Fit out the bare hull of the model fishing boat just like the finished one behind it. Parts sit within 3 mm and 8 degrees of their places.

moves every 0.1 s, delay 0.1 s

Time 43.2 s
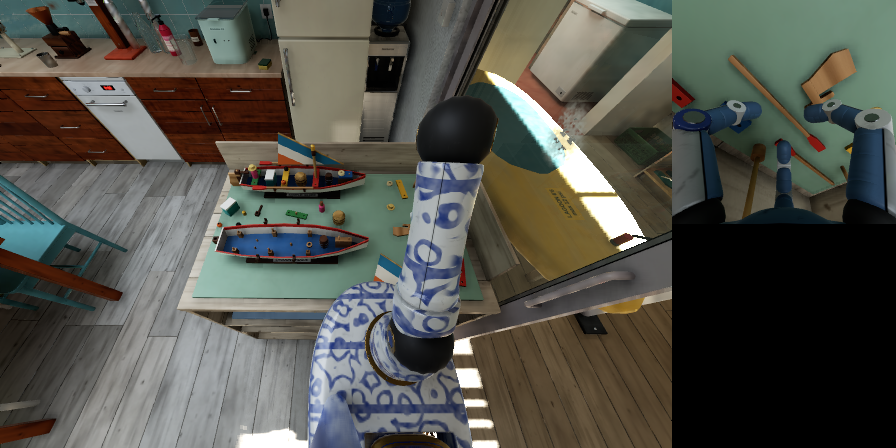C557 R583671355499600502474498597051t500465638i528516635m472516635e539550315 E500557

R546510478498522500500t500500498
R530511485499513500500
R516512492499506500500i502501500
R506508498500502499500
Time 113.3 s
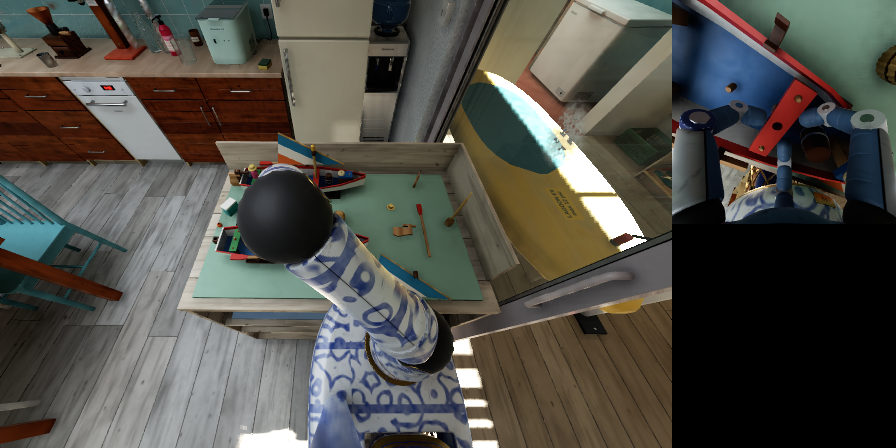C557 R478671340500600500600500503038t500471632i523514632m478514632e487551282 E500557

hold
R500490500t500501500
R502479500
R510471502499499500500
R519468504499496499500
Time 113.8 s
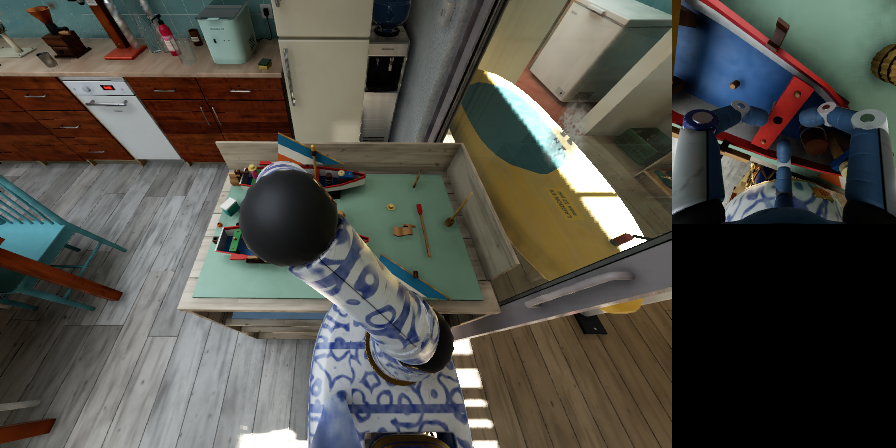C557 R478666340499600501600501503038t500473632i523513632m476514632e489549280 E500557

R534472507500485499500
R547481509500473500500
R556491511500462500500
R557499512500455500500
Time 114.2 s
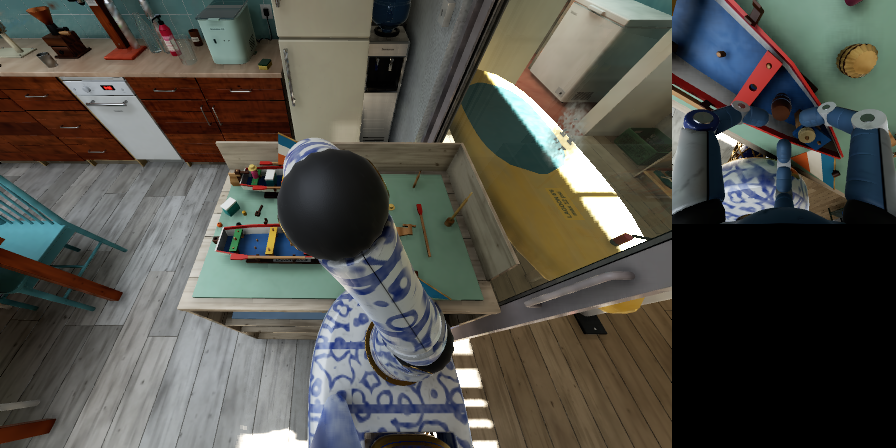C557 R491655343500600500597500524038t500473632i523513632m476514632e501541280 E500557

R555504511500451500500
R552506511501450499500
R549508510501450499500
R547510509500450500500
